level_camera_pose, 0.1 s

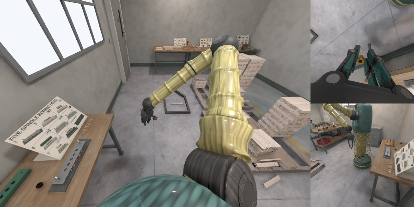R -81 661 558, -17 97 18, -75 -1 -66, 22. Base. Camera 1608, 0 64 76, 100 0 0
R480665390483597518425499434022 B500500500

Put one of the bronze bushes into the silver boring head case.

R480665389483597519425499434000 B500500574
